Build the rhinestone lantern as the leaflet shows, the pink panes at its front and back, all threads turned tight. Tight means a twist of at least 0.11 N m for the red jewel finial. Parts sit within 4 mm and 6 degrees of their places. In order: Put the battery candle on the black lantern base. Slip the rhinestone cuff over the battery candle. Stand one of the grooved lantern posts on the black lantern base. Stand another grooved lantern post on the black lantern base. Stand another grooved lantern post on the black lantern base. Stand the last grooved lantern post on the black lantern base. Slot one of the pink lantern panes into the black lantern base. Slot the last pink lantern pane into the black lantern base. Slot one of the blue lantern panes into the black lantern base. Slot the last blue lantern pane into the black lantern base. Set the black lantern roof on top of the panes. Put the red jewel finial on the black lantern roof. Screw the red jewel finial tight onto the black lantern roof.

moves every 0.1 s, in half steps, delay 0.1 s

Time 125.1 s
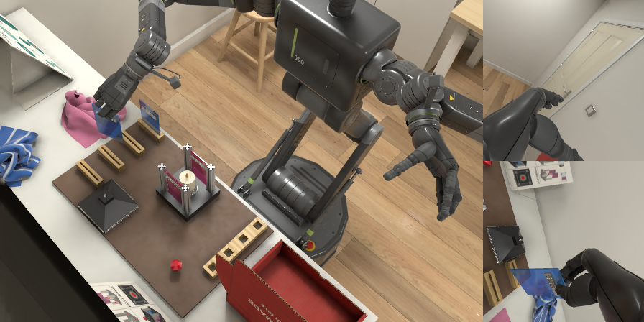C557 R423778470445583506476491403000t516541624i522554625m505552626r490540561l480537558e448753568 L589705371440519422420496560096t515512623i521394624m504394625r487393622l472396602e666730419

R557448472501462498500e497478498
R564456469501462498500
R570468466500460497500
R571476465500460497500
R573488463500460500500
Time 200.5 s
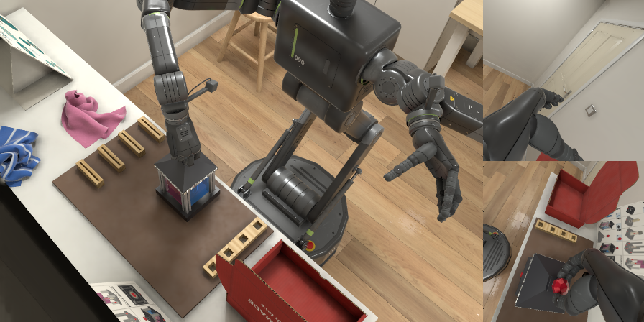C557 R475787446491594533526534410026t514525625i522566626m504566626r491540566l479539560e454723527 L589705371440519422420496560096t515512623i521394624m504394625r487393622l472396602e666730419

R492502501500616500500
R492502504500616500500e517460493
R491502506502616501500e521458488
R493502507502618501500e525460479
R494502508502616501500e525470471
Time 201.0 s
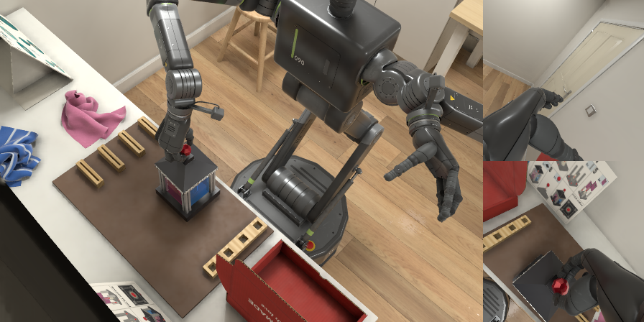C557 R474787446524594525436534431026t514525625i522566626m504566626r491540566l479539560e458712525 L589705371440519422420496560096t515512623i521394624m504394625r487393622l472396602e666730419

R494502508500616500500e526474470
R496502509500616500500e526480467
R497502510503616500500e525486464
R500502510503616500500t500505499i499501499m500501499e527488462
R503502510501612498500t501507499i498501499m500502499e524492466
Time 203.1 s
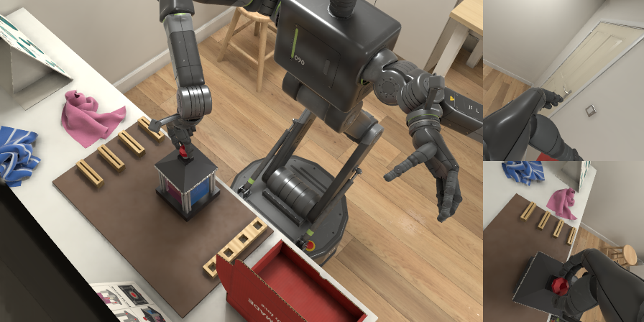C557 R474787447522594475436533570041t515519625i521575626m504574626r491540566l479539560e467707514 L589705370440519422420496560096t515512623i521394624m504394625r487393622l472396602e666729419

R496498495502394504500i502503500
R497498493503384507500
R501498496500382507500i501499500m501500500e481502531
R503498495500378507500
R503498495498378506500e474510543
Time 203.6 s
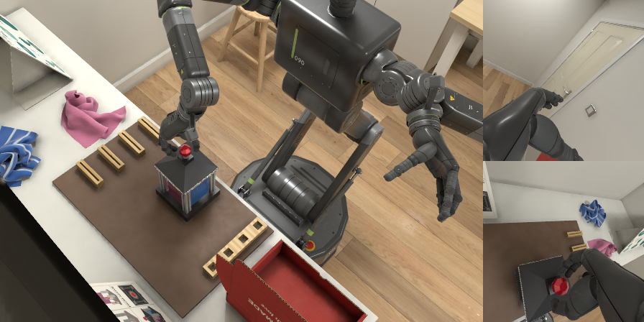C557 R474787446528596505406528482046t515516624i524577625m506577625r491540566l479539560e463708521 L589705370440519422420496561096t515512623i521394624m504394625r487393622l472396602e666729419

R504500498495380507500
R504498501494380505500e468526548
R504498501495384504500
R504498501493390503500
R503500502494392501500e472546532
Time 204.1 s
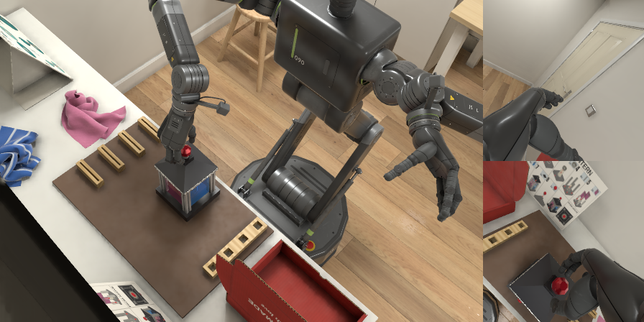C557 R475787446507597521468523408046t515516624i524577625m506577625r491540566l479539560e455715532 L589705371440519422420496561096t515512623i521394624m504394625r487393622l472396602e666730419

R502500504493394500500e471568524
R502498504494392498500e469600512
R501500506494392498500e476622495 Le500500500
R498500506497388498500
R497502508498384499500
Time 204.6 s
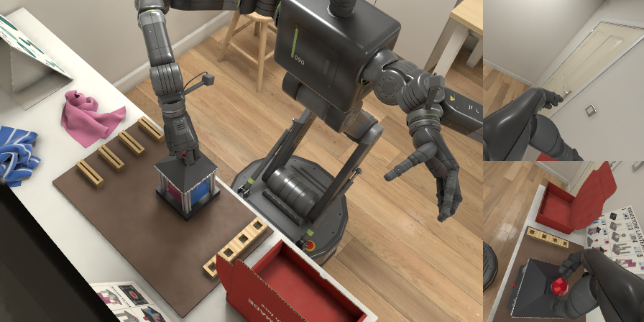C557 R475787447489598515558518421046t515516624i524577625m506577625r491540566l479539560e449738533 L589705371440519422420496561096t515512623i521394624m504394625r487393622l472396602e666730419

R501498506498386499500
R502500504498400499500
R500498503500420500500
R499498504500444500500
R499498504500466500500
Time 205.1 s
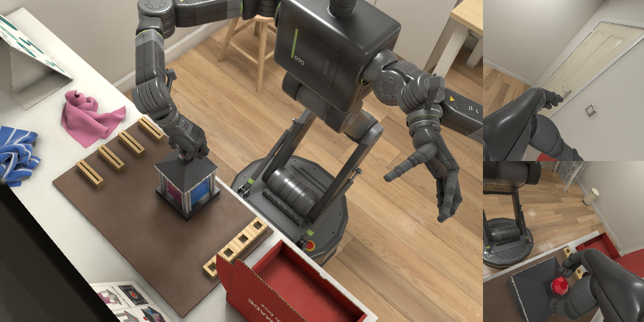C557 R475787447483599502598517487046t515516624i524577625m506577625r491540566l479539560e453743521 L589705370440519422420496560096t515512623i521394624m504394625r487393622l472396602e666730419

hold
hold
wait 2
Rt500505500i500496500m500496500
Ri500495500
Rt500505500i500495500m500496500
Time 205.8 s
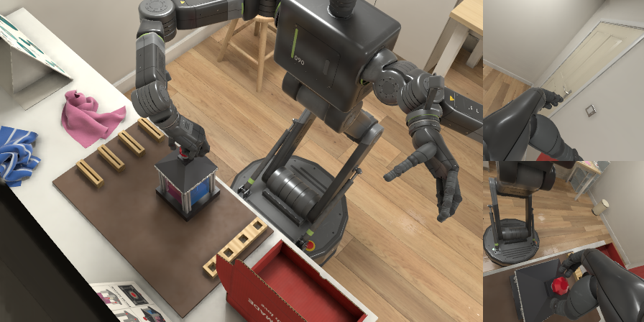C557 R475787447483599501598517492042t515518624i524575625m506575625r491540566l479539560e453743520 L589705370440519422420496560096t515512623i521394624m504394625r487393622l472396602e666730419

R498500503500498500500t500504500i500495500m500496500
Rt500504500i500495500m500496500
R500498503500500500500t500504500i500495500m500496500
Rt500504500i500495500m500496500
Rt500505500i500495500m500496500
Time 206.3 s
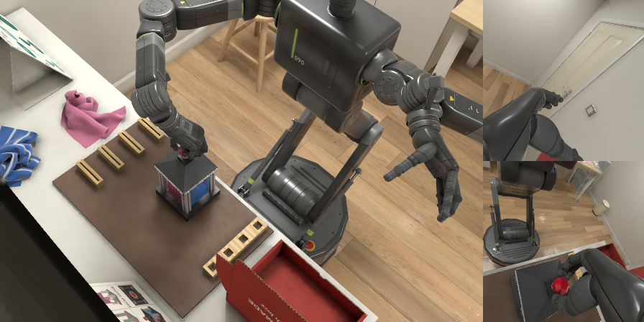C557 R475787447483598502598517493029t515524624i524567625m506569625r491540566l479539560e453743520 L589705370440519422420496560096t515512623i521394624m504394625r487393622l472396602e666730419

Rt501500500i500499500m500495500
Rt501511497i499495498m500496498r500500499l500500499
Rt502525492i498489496m499490496r500500497l500500497
Rt504537485i497483494m499485493
R499498502500504500500m499484493r500500497l501500497
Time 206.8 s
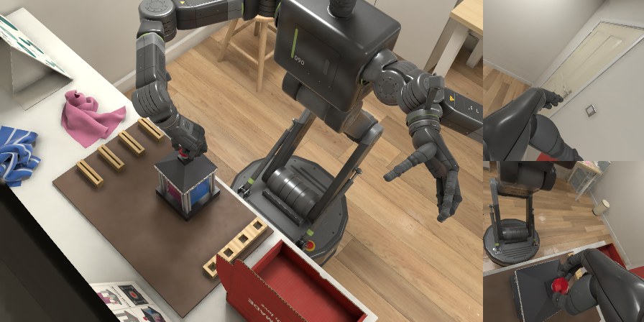C557 R475787447483599501598517493023t515528624i524564625m506567625r491540564l479539558e453743520 L589705370440519422420496560096t515512623i521394624m504394625r487393622l472396602e666730419

R499498502500514500500i498482494m500483493r500500497l501501497
R499500502500530500500i498482494e493492517
R499500502500548500500r500500497l500500498
R497500500499564502500r499500497l500500498
R497500500499578502500
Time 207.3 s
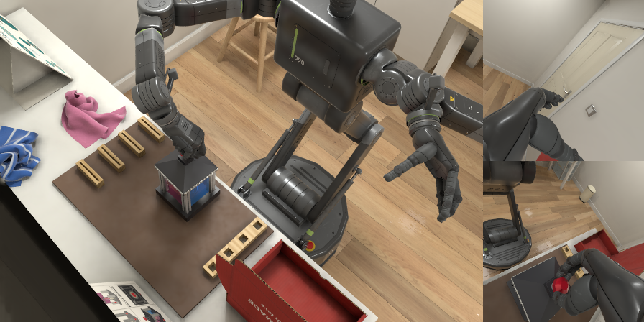C557 R475787447484599507591517462022t515528624i524564625m507567625r491540560l479540554e451742525 L589705370440519422420496560096t515512623i521394624m504394625r487393622l472396602e666730419

R497500500500588500500r500501498l500501498e486480547
R497500500500592500500
R497500500500594500500
R497502500500594500500r499501499l500501499
R494502501500594500500
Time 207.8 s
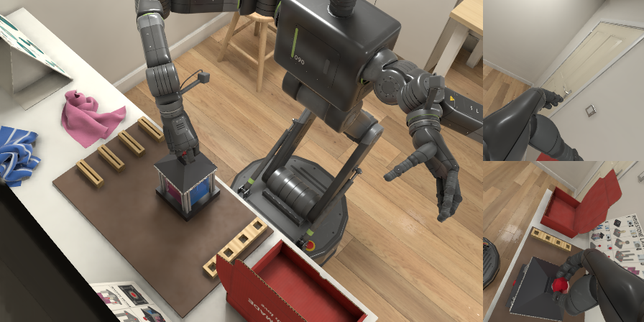C557 R475787447494599516535517408022t515528624i524564625m507567625r490541557l479541552e449737536 L589705370440519422420496560096t515512623i521394624m504394625r487393622l472396602e666730419

R496502502500594500500
R496502502501594498500r500501499e506466495
R496502502503594500500
R495502504503594500500
R495504504502594501500
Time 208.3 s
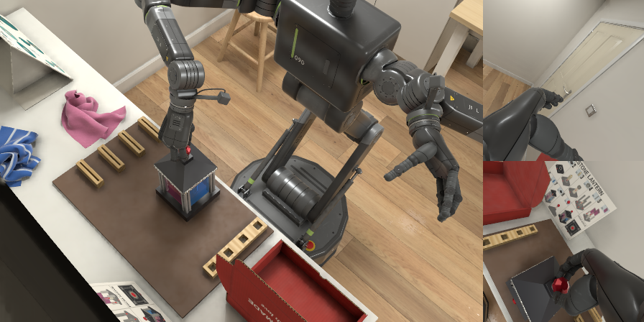C557 R474787447508599515456517412022t515528624i524564625m507567625r490542556l478542551e450730534 L589705371440519422420496560096t515512623i521394624m504394625r487393622l472396602e666730419

R497504505502596501500e516478457
R497504505503594500500
R497504505503596500500
R498504506503594500500e524494441
R500504507501590498500
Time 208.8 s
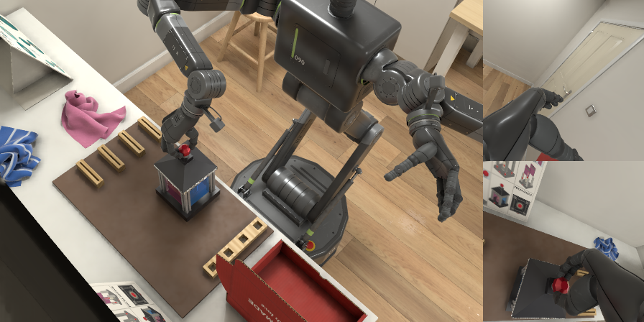C557 R474787447516599503405517474022t515528624i524564625m507567625r490542556l478542551e455726522 L589705371440519422420496560096t515512623i521394624m504394625r487393622l472396602e666729419

R500504507501580498500
R501504506504566498500e519502459
R501504506504554498500
R501504506502546497500e516494474
R501504506501540498500e517484480
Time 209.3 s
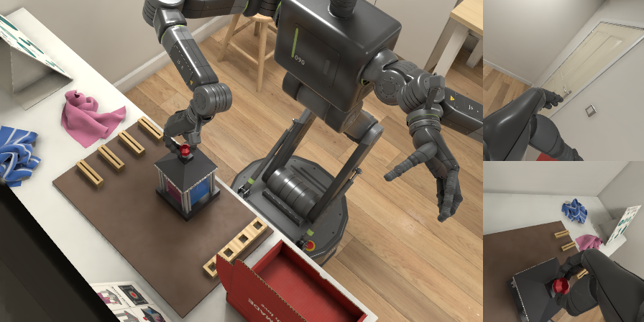C557 R474787447516599494406517529022t510528624i525562625m507567625r490542556l478542551e459725514 L589705370440519422420496560096t515512623i521394624m504394625r487393622l472396602e666729419

R501504506501534498500t511535485i496485494m499482492r500501499
R501504506502530497500e514486483
R502504504502524497500
R502504504502520497500t514535485e514484488
R502504504502514497500
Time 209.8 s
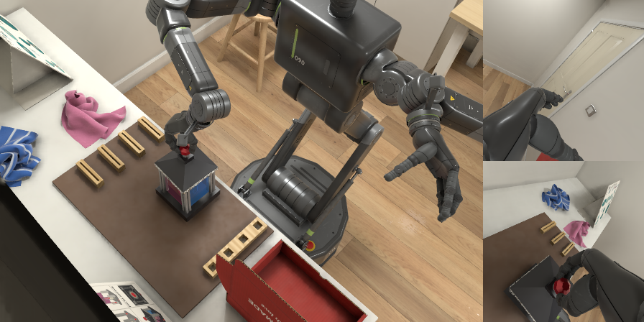C557 R474788447514599490415517551022t508528623i524562624m507567624r490543556l478542551e462721511 L589705370440519422420496560096t515512623i521394624m504394625r487393622l472396602e666729419

R502502504
Rt517535485i497486495m498481492
hold
Rt519536485
Rt515531488i497487495m500484494
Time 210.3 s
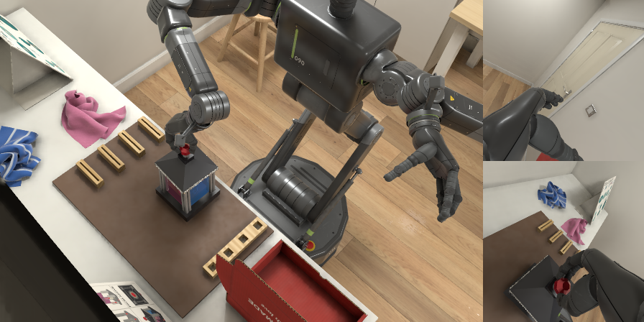C557 R474787447514599490416517552021t508528623i525562625m505567624r490543556l478542551e463720510 L589705370440519422420496560096t515512623i521394624m504394625r487393622l472396602e666729419

R501502506501496498500t507513497i498495498m501493498
R501502506501486498500t500499500i499500500m501500500
R499502504502482497500t500499500i500501500m500501500
R500500503502482497500t500499500i500502500m500502500
R500498503501484498500t500499500i500503500m500503500
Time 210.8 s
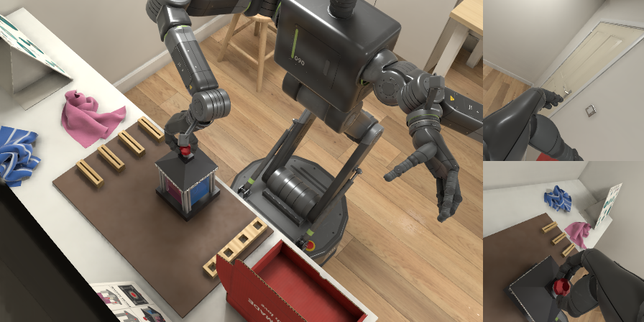C557 R474788447515599492411517543026t507525624i525563625m506569625r490543556l478542551e462720512 L589705370440519422420496560096t515512623i521394624m504394625r487393622l472396602e666729419

Rt500497499i500505500m500505500r500500501
R500498503498496499500t504490500i500513500m500510500r500497503l500499504
Rt506488501i499515501m500512501r500498506l500499503
R499496502t506492501i499511501m501508501r500499504l500498506
R499494502i499504500m501502500r500500502
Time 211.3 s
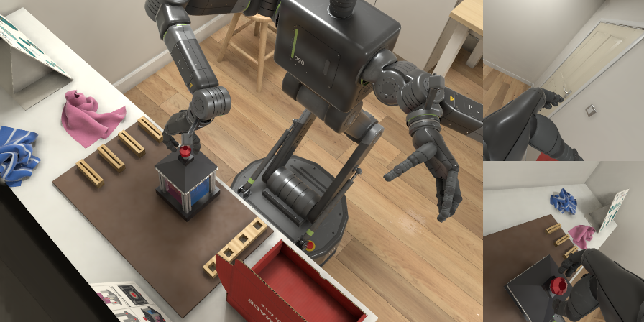C557 R474787447516598493409517538052t513514624i524579626m506582625r490540561l478540555e462720513 L589705370440519422420496560096t515512623i521394624m504394625r487393622l472396602e666729419

R499480502m500498500r500501504l501499504
R500464503t501500500
R496440509494492501500m500499500e500466524
R489426519486480502500r500500502e490458552
R477426540478470504500r500499501e473464594
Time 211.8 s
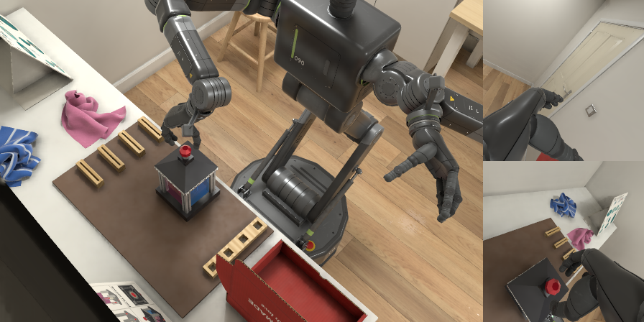C557 R473776448515598489407518532052t515513624i524580625m506580625r490541565l479539559e461714518 L589705370440519422420496560096t515512623i521394624m504394625r487393622l472396602e666729419

R463442562472464505500r500499501e460486626
R451462576469460505500e454510651
R448482581468460507500e460532663
R448496583468460507500e475552671
R448504583468458507500e492570678
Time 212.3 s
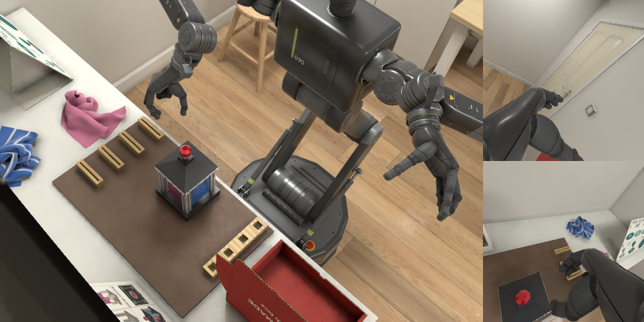C557 R462768466518593469402516493052t515513624i524580625m506580625r490540566l479539559e451718557 L589705371440519422421496561096t515512623i521394624m504394625r487393622l472396602e666730419

R447510582469458505500
R444514583469460505500
R447522578469462505500
R450528575471462506500
R462534557478472504500
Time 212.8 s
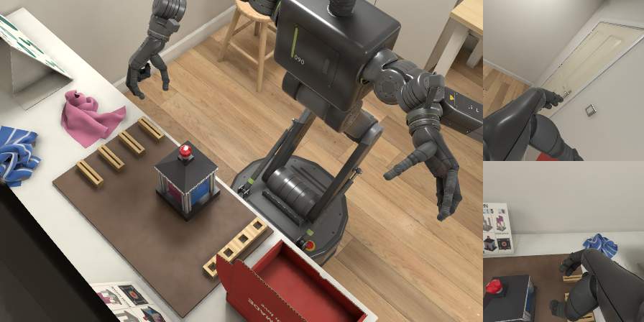C557 R449772486528584453411504455052t515513624i524580625m506580625r490540566l479539559e460740598 L589705371440519422421496561096t515512623i521394624m504394625r487393622l472396602e666730419

R475534536486482502500
R488524514493492503500
R493512503497498500500
hold
hold
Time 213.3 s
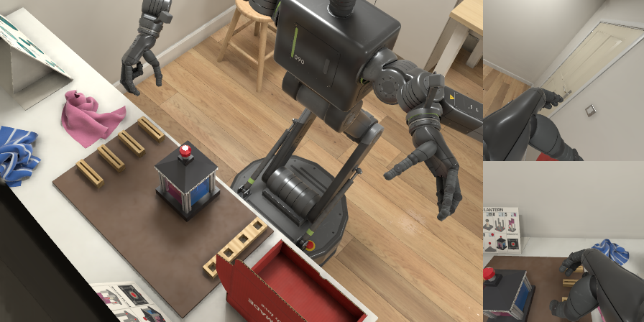C557 R446777490530581449414500448052t515513624i524580625m506580625r490540566l479539559e465744605 L589705371440519422420496560096t515512623i521394624m504394625r487393622l472396602e666730419

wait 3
R498500496
hold
R500500497
hold
hold
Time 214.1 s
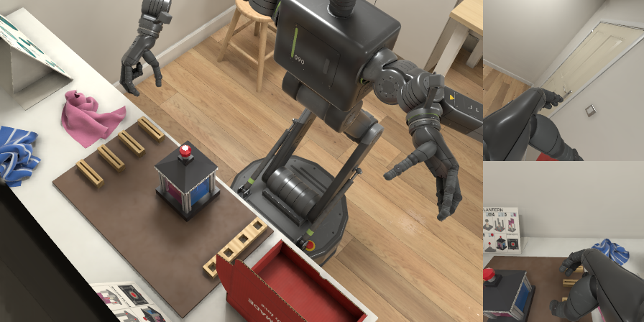C557 R446777490530581449414500448052t515513624i524580625m506580625r490540566l479539559e465744605 L589705371440519422420496560096t515512623i521394624m504394625r487393622l472396602e666730419

hold
hold
hold
hold
hold
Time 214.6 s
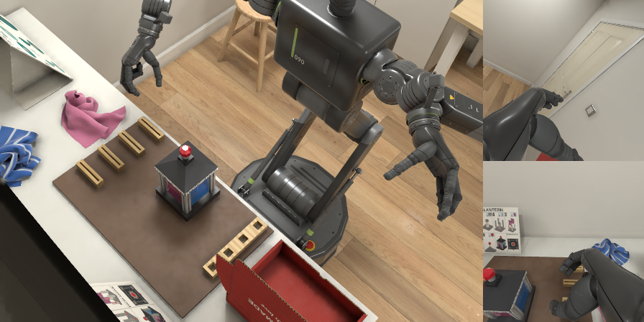C557 R446777490530581449414500448052t515513624i524580625m506580625r490540566l479539559e465744605 L589705371440519422420496560096t515512623i521394624m504394625r487393622l472396602e666730419

done
